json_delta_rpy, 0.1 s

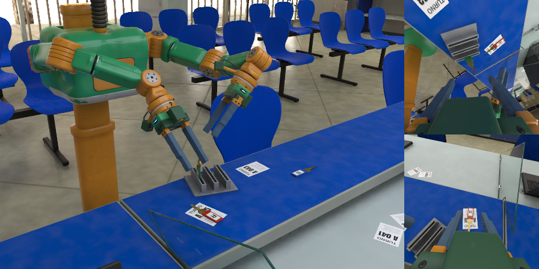R 545 3 948, 71 12 -69, 18 -98 1, 44. L 459 119 971, -4 -65 -76, 88 -38 27, 80. Camera 1226 -488 1385, -73 55 -40, 60 80 1

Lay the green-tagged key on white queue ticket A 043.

{"left": {"position": {"x": -0.7, "y": -7.1, "z": 2.2}, "rotation": {"roll": 1.7, "pitch": 1.9, "yaw": 1.2}}}
